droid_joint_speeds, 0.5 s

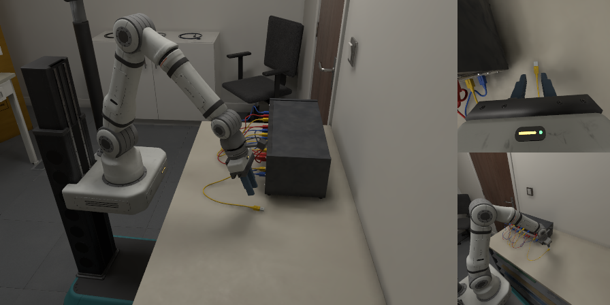R joints 19 16 117 9 26 -18, 557 -157 77, 35 -5 -93, -15 -99 0, 30. Torso joints 370. Base. Camera 629 -1067 745, -13 85 -51, 99 15 -1

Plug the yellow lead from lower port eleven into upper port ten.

[0.01, 0.06, -0.02, 0.03, -0.05, -0.04, 0.72, 0.000, 0.000, 0.000, 0.000]
